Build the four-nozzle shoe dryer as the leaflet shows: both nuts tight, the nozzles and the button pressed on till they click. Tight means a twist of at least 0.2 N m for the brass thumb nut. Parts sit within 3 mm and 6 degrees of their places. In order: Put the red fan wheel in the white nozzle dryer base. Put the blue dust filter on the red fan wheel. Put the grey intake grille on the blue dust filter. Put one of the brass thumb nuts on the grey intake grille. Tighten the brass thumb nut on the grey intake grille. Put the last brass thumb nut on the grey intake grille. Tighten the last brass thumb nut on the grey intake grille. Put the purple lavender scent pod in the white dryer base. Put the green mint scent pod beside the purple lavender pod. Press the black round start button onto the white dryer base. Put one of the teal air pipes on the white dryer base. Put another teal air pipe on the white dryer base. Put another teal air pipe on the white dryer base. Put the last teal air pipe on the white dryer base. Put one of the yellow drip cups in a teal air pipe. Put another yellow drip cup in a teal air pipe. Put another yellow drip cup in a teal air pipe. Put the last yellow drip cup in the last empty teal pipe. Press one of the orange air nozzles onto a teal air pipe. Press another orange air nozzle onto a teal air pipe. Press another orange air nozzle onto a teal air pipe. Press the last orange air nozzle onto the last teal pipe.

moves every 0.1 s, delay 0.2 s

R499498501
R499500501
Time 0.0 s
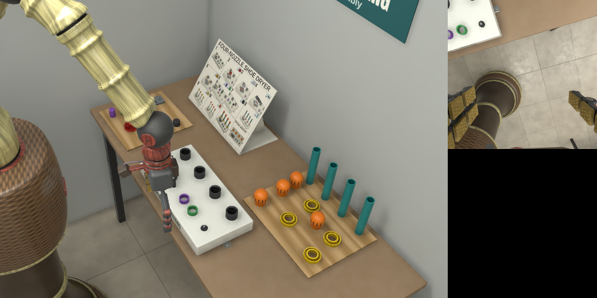C543 R471754460501600500530500405132e403608483

R499506501e503509500
R498514501e502517500
R498521501e502524500
R499525501e504526499
R499526500e506527499
R499524500e504525499
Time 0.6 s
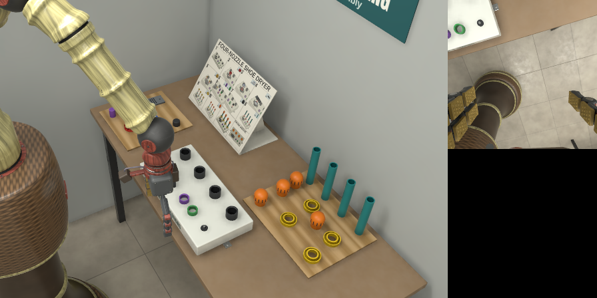C543 R471761460500600500530500405132e403616483

R499520500e502524500
R498521501e502524500
R498520501e502524500
R498520501e502524500
R499520501e502524500
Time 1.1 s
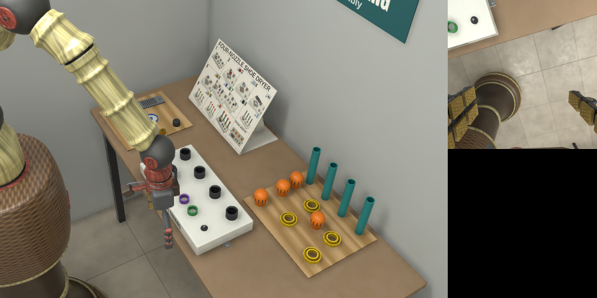C543 R472772460500600500530500405132e404626483

R499521501e503524500
R499519501e502522500
R499513501e499519501
hold
hold
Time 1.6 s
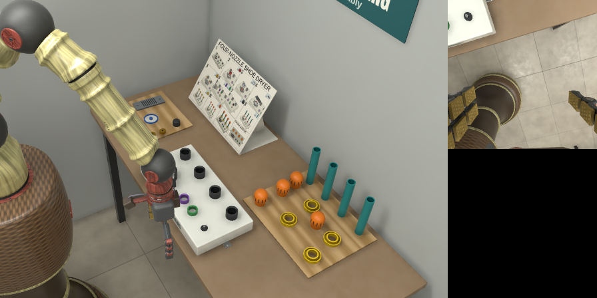C543 R471784460500600500530500405132e403639483

hold
hold
hold
hold
R497500507
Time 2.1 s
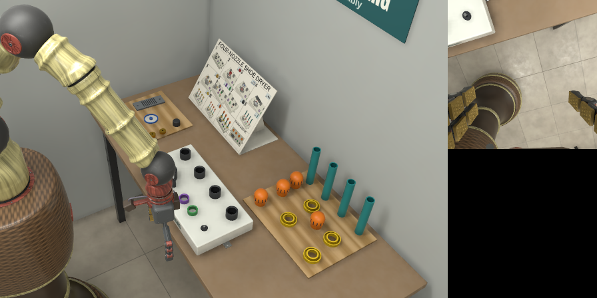C543 R471785460501600500530500405132e403639483

R495501515500500500460
R492504530500500500460
R489507542500500500460
R487510552
R487510555
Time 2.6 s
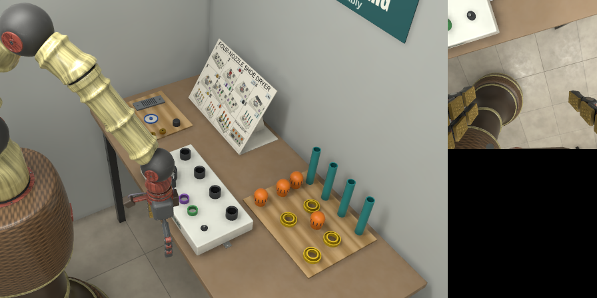C543 R469787468500600500530500405132e402639488

R487511556501500500460
R487510556501500500460
R487510556501500500460
R486510556501500500460
R486511556
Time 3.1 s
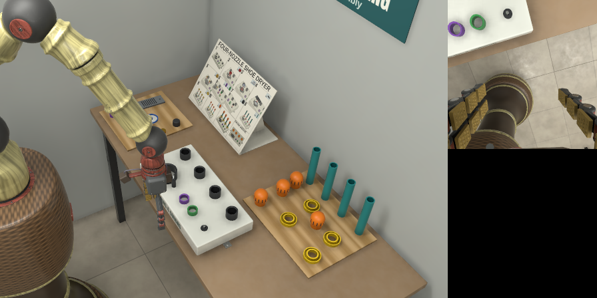C543 R463793496500600499530499405100e401639500

R487511556
R488511556
R488511556
R488511556501501500500
R487511556
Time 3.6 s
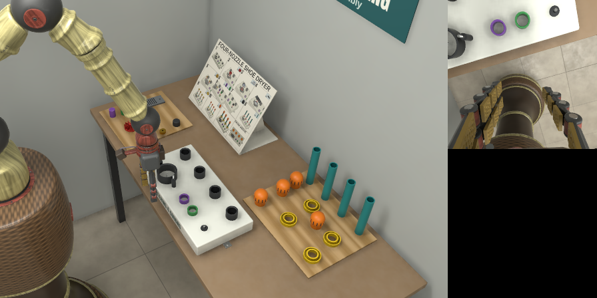C543 R456798521500600499530499404064e401640511

R487511556
R488511556
R488511555
R488511555
R488511555
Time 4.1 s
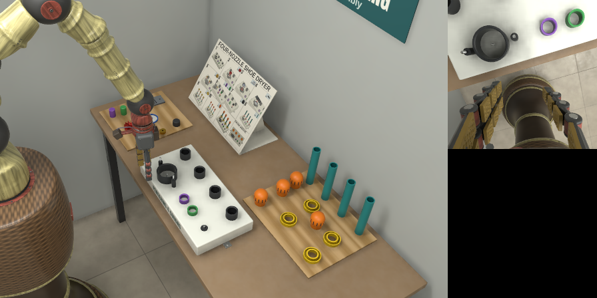C543 R448805552500600498529498404064e402646531

R488512556
R488512556
R488512556
R489511555
R489511555
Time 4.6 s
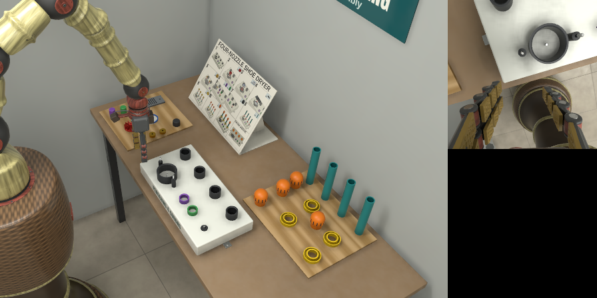C543 R442811578500600499529498404064e401651544

R489511555501501500500
R488512556
R488512556
R488513556
R489513555
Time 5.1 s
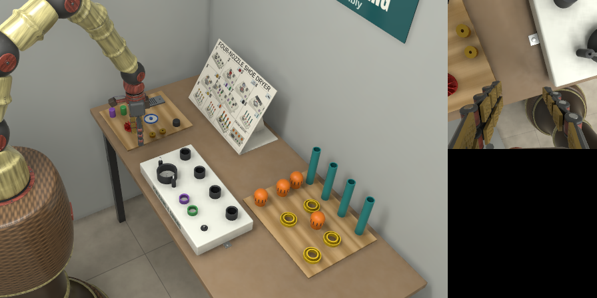C543 R435817606500600498528498404064e398661562

R489513554
R490513551
R491512547
R493510534
R495507520
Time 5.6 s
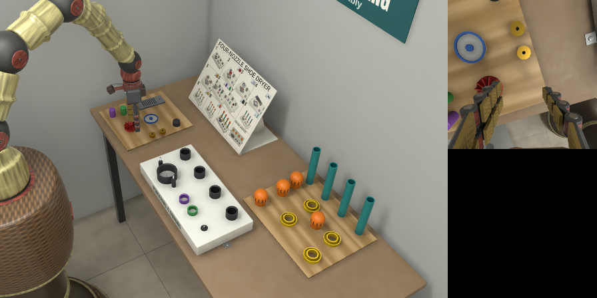C543 R428825634500600498528498404064e394673578

R498503508
hold
hold
hold
hold
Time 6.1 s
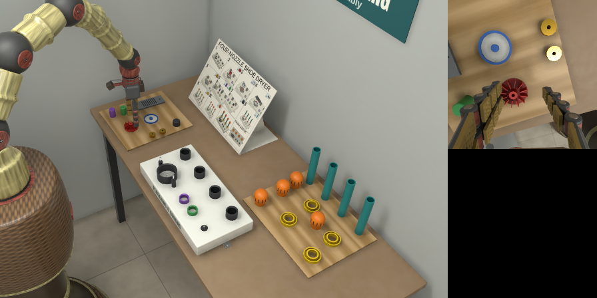C543 R425829644500600499528499404064e393679583

hold
hold
R499496498
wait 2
R500498498
hold
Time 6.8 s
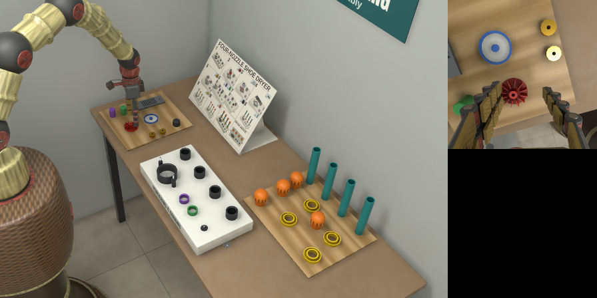C543 R425828644500600500528500404064e393679583

hold
R497496500
R495494502500499500500
R490497506500497500500
R487503508500496500500
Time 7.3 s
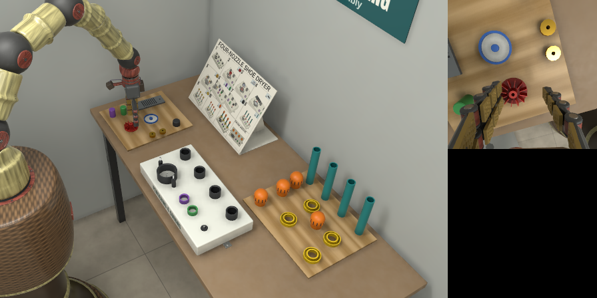C543 R425828644500600500528500404064e393679583

R488507507500496500500
R493506504
R496503500501499500500
hold
hold
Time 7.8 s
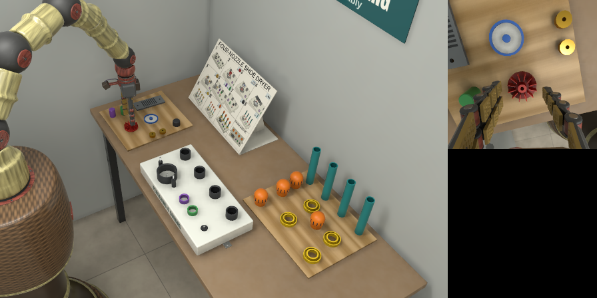C543 R421830647500600499533499406064e390681585

hold
hold
R499505499
R499511499
R499515499
R500513500500500500487
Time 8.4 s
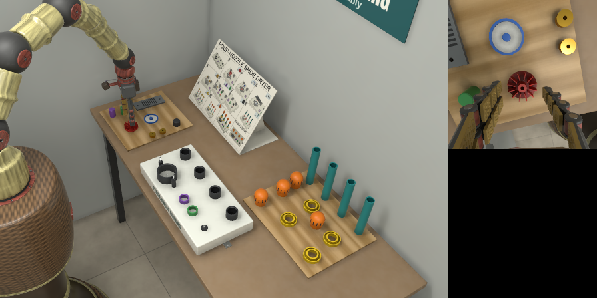C543 R420832647500600500533500406064e391683586

R500508499
R499503499
hold
hold
hold
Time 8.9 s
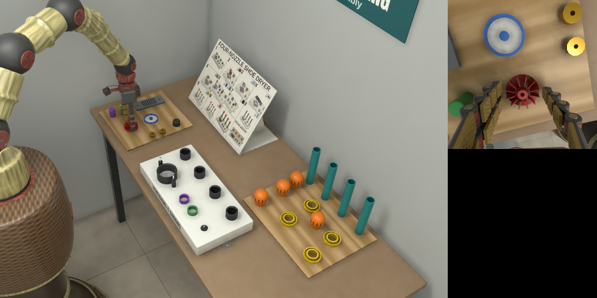C543 R420837647500600500533500406060e391686588

hold
hold
hold
R500493498
R501488495
R506482486500503500500
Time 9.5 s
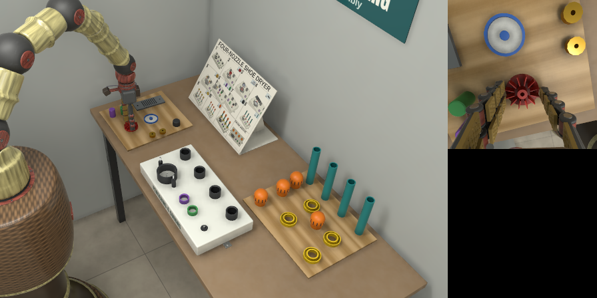C543 R420837647500600500533500406055e391686587

R511479476500505500500
R517476465500508500500
R521474457500510500500
R523473452500511500500
R523474452499512500500
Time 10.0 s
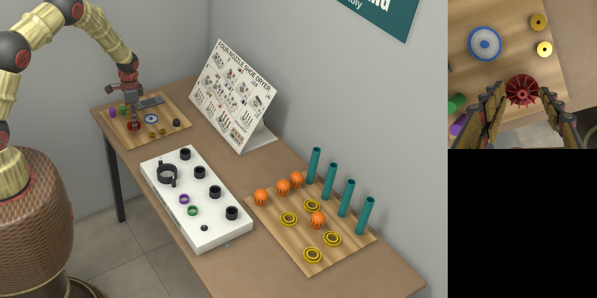C543 R426828637500600500525500403055e393677581

R523475453499512500500
R522476452499513500500
R523477451499513500500
R524478450499513500500
R524479450499513500500
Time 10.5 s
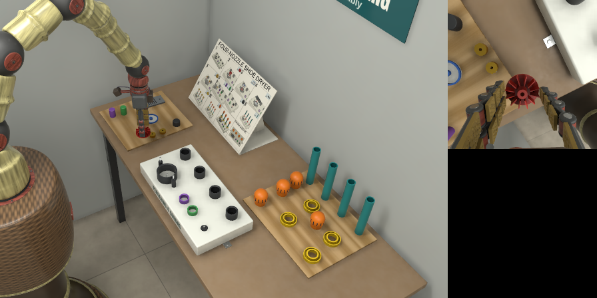C543 R440815611500600501502501400055e400662562

R524480451499513500500
R524482450499513499500
R525485450499513499500
R525489449499512500500
R525494449499511500500
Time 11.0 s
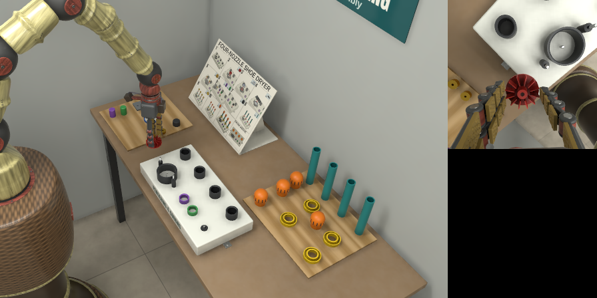C543 R452807589500600501481501402055e404655549

R523504454499510500500
R518513462499509500500
R511517476499506500500
R505515489499504499500
R501509497
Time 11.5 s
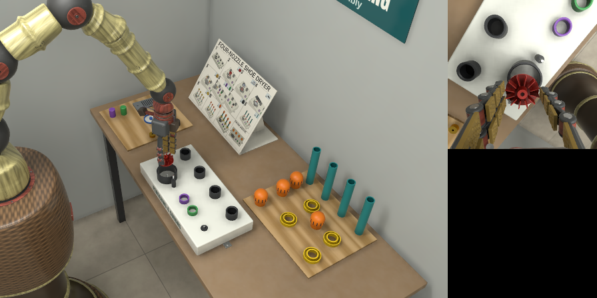C543 R464809568499600501464500407055e411654537

hold
hold
hold
hold
R499499500
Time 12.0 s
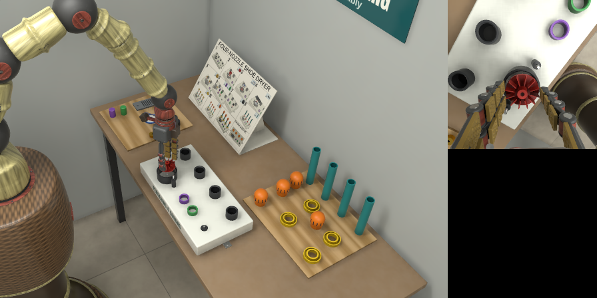C543 R465813566500600500462500407055e414657537

R498501501
R497503502
R497504502
R498504500
R499504499
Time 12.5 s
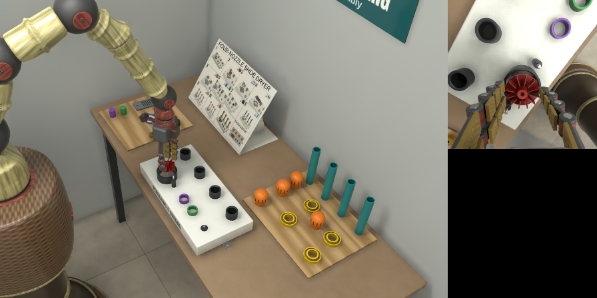C543 R464814567500600500462500407055e414658538

R499504498
R499504499
R499504499
R499505499
R499505499
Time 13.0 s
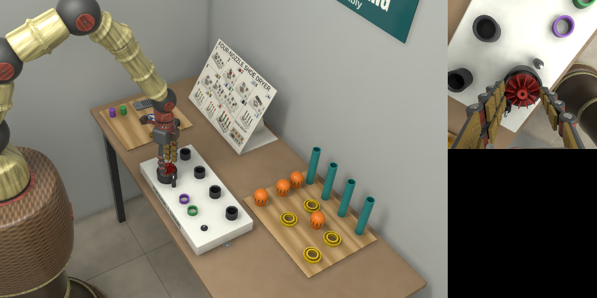C543 R464817567500600500462500407055e415659539

R499505499
R500504499
R499504499
R500504499
R499503499
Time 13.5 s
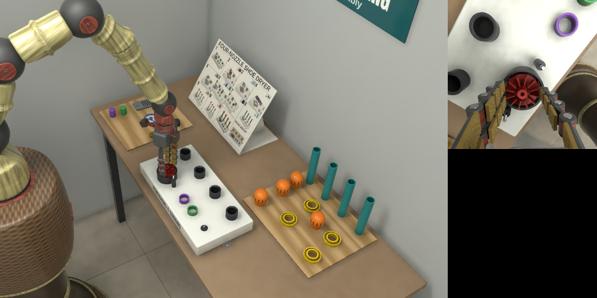C543 R464820567500600500462500407055e417662540

hold
hold
hold
R500498499500500500510
R500498499500500500506
hold
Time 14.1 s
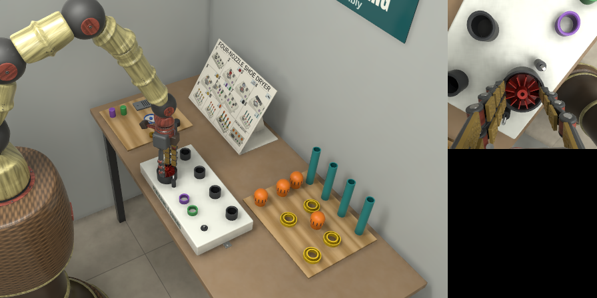C543 R464822567500600500462500407055e417662540

hold
hold
hold
R499497499
R499490499
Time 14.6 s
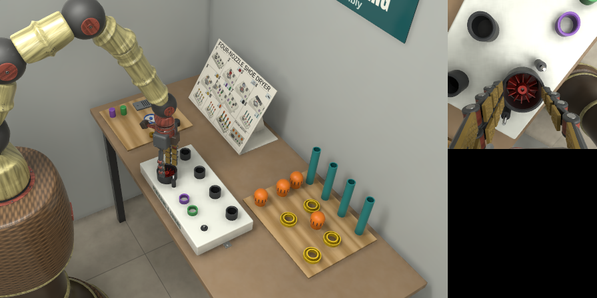C543 R464822567500600500462500407061e417662540

R499482500500500500508
R497472506
R492470515
R485477531500499500500
R479489545
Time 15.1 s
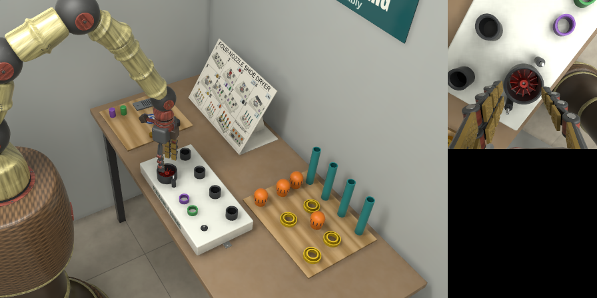C543 R464814569500600500462500407061e414658539

R477501553500498500500
R477509554
R476515552
R476518550501499500500
R478520547501498500500
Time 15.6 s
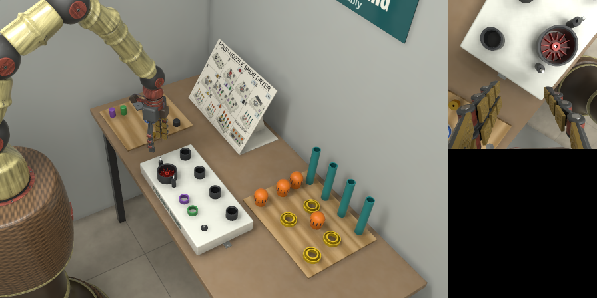C543 R451813595501600499464499407069e405659553

R481521541
R487518528
R492514515
R496506505
hold
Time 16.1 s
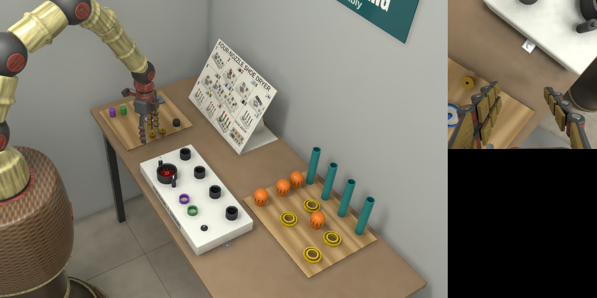C543 R442823613501600499466499406069e403668566

hold
R500499498
hold
hold
hold
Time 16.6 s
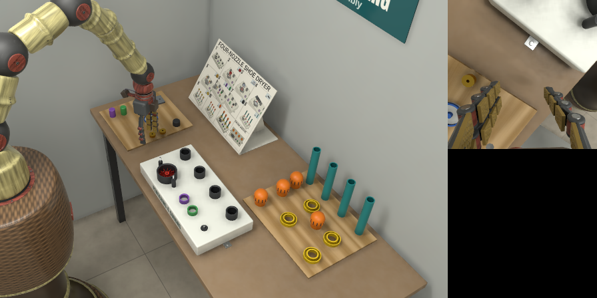C543 R442824613500600500466500406069e403669566

B506498500
B515495500
B524492500
B529490500
B531489500
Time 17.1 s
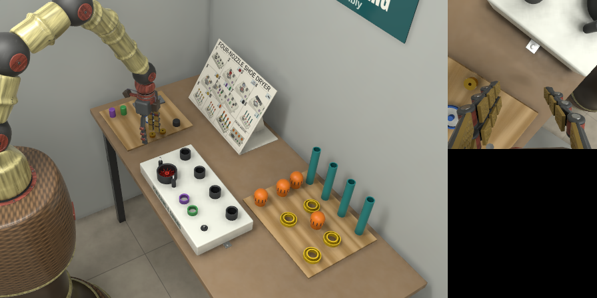C543 R447824613501600500466500406069e409669566

B530489500
B524492500
B515495500
hold
hold
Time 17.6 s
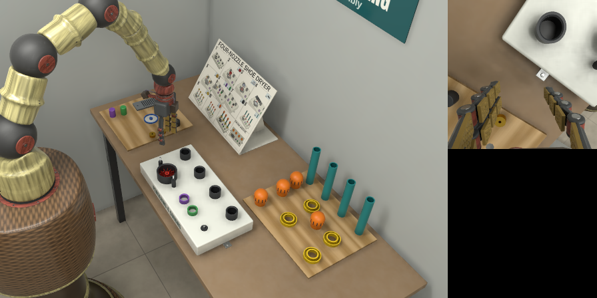C543 R462824613500600500466500406069e422669566

hold
hold
hold
hold
hold
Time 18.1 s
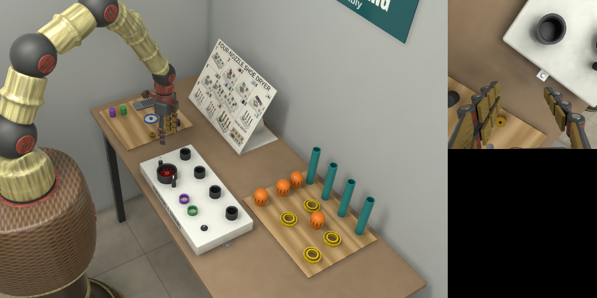C543 R461824613501600500466500406069e422669566

hold
R496497505
R493496513500499500500
R488497528500497500500
R483500541501496500500
